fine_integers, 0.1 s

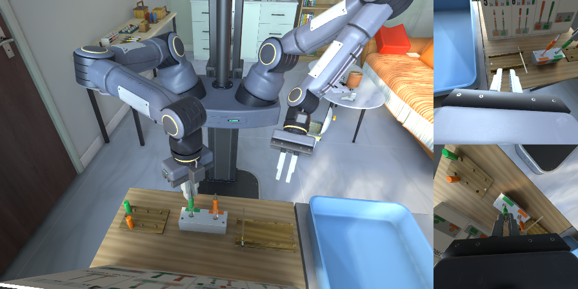R 555 -26 910, 0 -1 -100, -70 71 0, 10. L 470 212 907, 74 -21 -64, -27 -96 0, 15. Base. Camera 968 84 1401, -78 -8 -62, -11 99 0
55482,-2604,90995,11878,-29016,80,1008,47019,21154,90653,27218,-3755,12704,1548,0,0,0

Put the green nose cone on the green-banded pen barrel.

55213,-2977,91016,11877,-29033,50,726,46975,21160,90680,27219,-3759,12710,1548,0,3,0
